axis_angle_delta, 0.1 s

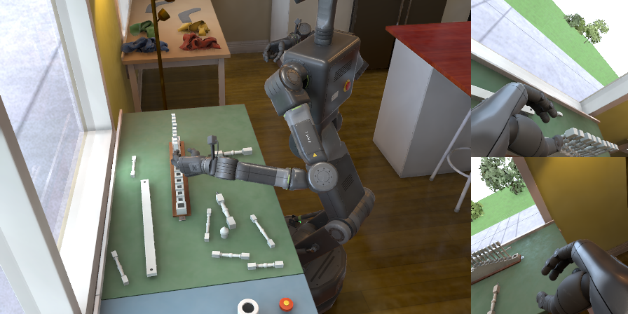R 370 -293 1078, -22 84 -50, 97 25 0, 24, tips 15 27 124, 24 66 125, 6 66 125, -10 40 66, -22 39 59. L 264 452 1010, 78 -59 -22, -57 -81 15, 26, tips 15 -26 125, 24 -68 125, 7 -67 125, -10 -40 66, -22 -39 60. Base. Camera -608 1332 1893, 48 -65 -59, -81 -59 0

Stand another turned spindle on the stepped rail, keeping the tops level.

right position: 0.0 0.0 0.0; rotation: -0.23 0.95 -0.23 0.1; gripper: 2.4; thumb: 0.1 -0.1 0.0; index: 0.0 0.0 0.0; middle: 0.0 0.0 0.0; ring: 0.0 0.0 0.0; little: 0.0 0.0 -0.1
left position: -5.0 1.8 1.6; rotation: 0.01 0.84 0.54 10.5; gripper: 2.7; thumb: 0.0 0.0 0.0; index: 0.0 0.0 0.0; middle: 0.0 0.0 0.0; ring: 0.0 0.0 0.0; little: 0.0 0.0 0.0
base: 0.0 0.0 0.0
